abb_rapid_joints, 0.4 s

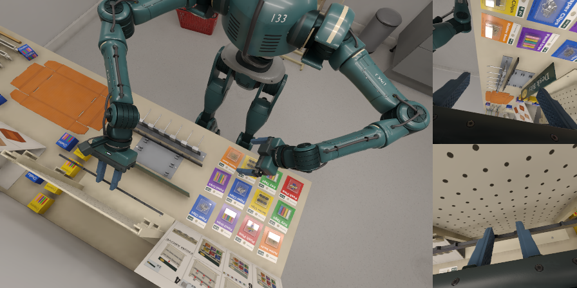R joints 92 25 -99 68 59 -53 -123, 719 -158 234, 70 0 -72, 0 -100 -1, 36. L joints 83 63 -92 109 116 -56 -56, 429 166 189, 1 -63 -77, 100 1 0, 110. Torso joints 437. Base. Camera 739 137 878, -39 -11 -91, -46 88 9
T_ROB_R: MoveAbsJ [91.9,25.2,-99.1,67.6,59.1,-52.8,-123.5], vmax, fine, tool0;
T_ROB_R: g_MoveTo 36.4;
T_ROB_L: MoveAbsJ [82.6,63.4,-92.3,108.7,115.6,-56.2,-55.7], vmax, fine, tool0;
T_ROB_L: g_MoveTo 110.0;
Set_torso [436.5];
Set_base [0.0,0.0,0.0];

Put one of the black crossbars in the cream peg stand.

T_ROB_R: MoveAbsJ [90.8,21.1,-98.1,58.3,61.6,-50.5,-129.1], vmax, fine, tool0;
T_ROB_R: g_MoveTo 24.1;
T_ROB_L: MoveAbsJ [82.5,63.5,-92.3,108.7,115.7,-56.2,-55.8], vmax, fine, tool0;
